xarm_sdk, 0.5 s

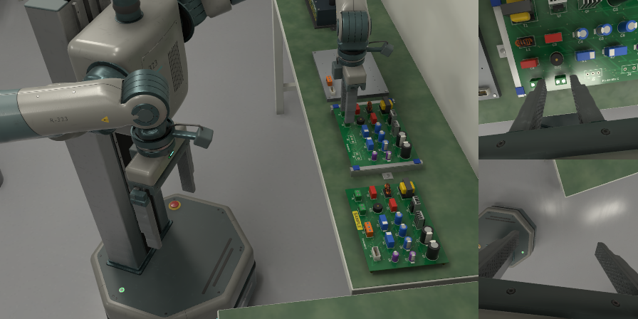R 386 -463 266, 0 0 -100, 0 -100 0, 128. L 565 154 60, 0 0 -100, 45 -89 0, 40. Base. Camera 805 -1031 1039, -32 65 -69, 93 37 -7
right.set_servo_cartesian([386.2, -463.0, 266.4, -179.8, 0.1, 0.1])
right.set_gripper_position(850)
left.set_servo_cartesian([565.1, 154.1, 60.4, -179.9, 0.0, 26.7])
left.set_gripper_position(266)
base.move(0.0, 0.0, 0.0)

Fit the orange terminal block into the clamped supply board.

right.set_servo_cartesian([386.0, -462.4, 266.7, -179.9, 0.1, 0.1])
left.set_servo_cartesian([516.7, 243.7, 64.0, -179.9, 0.1, 26.7])
base.move(-0.1, 0.0, 0.0)
